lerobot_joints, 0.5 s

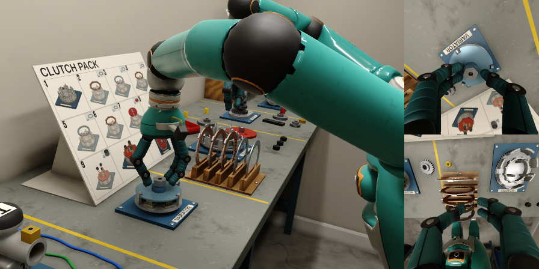R joints 140 62 -80 96 115 -98 159, 497 -117 184, 0 0 -100, -4 -100 0, 20, tips 0 -19 145, 12 18 146, -12 18 147. L joints 142 62 -108 91 -64 77 98, 561 163 73, 0 0 -100, 68 74 0, 32, tips 0 25 146, 12 -24 147, -12 -24 146. Torso joints 341. Base. Camera 277 854 406, 27 -91 -30, -95 -31 10
{"right_j1.pos": 139.7, "right_j2.pos": 62.3, "right_j3.pos": -80.4, "right_j4.pos": 96.2, "right_j5.pos": 114.8, "right_j6.pos": -98.3, "right_j7.pos": 158.6, "right_grip.pos": 16, "right_thumb_x.pos": 0.0, "right_thumb_y.pos": -19.1, "right_thumb_z.pos": 145.3, "right_index_x.pos": 11.5, "right_index_y.pos": 17.6, "right_index_z.pos": 146.3, "right_middle_x.pos": -11.5, "right_middle_y.pos": 18.1, "right_middle_z.pos": 146.7, "left_j1.pos": 142.1, "left_j2.pos": 62.0, "left_j3.pos": -107.6, "left_j4.pos": 90.8, "left_j5.pos": -64.2, "left_j6.pos": 77.1, "left_j7.pos": 98.2, "left_grip.pos": 25, "left_thumb_x.pos": 0.0, "left_thumb_y.pos": 25.1, "left_thumb_z.pos": 145.7, "left_index_x.pos": 11.5, "left_index_y.pos": -24.1, "left_index_z.pos": 146.7, "left_middle_x.pos": -11.5, "left_middle_y.pos": -23.7, "left_middle_z.pos": 146.4, "t1.pos": 341.3, "forward.pos": 0.0, "left.pos": 0.0, "turn_left.pos": 0.0}

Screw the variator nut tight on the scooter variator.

{"right_j1.pos": 139.8, "right_j2.pos": 62.3, "right_j3.pos": -80.4, "right_j4.pos": 96.1, "right_j5.pos": 114.8, "right_j6.pos": -98.4, "right_j7.pos": 158.6, "right_grip.pos": 16, "right_thumb_x.pos": 0.0, "right_thumb_y.pos": -18.8, "right_thumb_z.pos": 145.3, "right_index_x.pos": 11.5, "right_index_y.pos": 17.7, "right_index_z.pos": 146.2, "right_middle_x.pos": -11.5, "right_middle_y.pos": 18.2, "right_middle_z.pos": 146.6, "left_j1.pos": 145.9, "left_j2.pos": 61.1, "left_j3.pos": -113.3, "left_j4.pos": 91.1, "left_j5.pos": -61.3, "left_j6.pos": 74.2, "left_j7.pos": 139.4, "left_grip.pos": 15, "left_thumb_x.pos": 0.0, "left_thumb_y.pos": 18.3, "left_thumb_z.pos": 145.3, "left_index_x.pos": 11.5, "left_index_y.pos": -17.1, "left_index_z.pos": 147.3, "left_middle_x.pos": -11.5, "left_middle_y.pos": -17.5, "left_middle_z.pos": 147.0, "t1.pos": 340.9, "forward.pos": 0.1, "left.pos": -0.1, "turn_left.pos": 0.0}
